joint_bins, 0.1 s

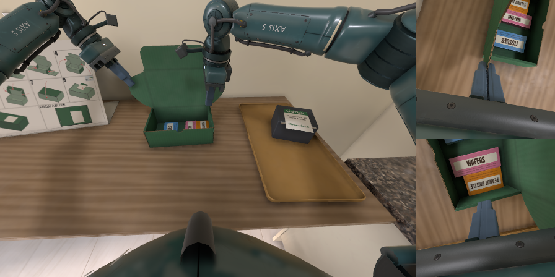R joints 111 17 -97 77 -74 84 -33, 529 -25 1032, 15 12 -98, 99 3 15, 0. L joints 99 34 -75 50 -68 98 -64, 597 227 1072, 4 -51 -86, -100 -6 -1, 1. Torso joints 327. Base. Camera 111 -4 1261, 73 -3 -68, -5 -100 0

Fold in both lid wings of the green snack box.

124 123 123 128 122 124 133 0 128 128 128 128 128 128 128 0 128 128 128 128
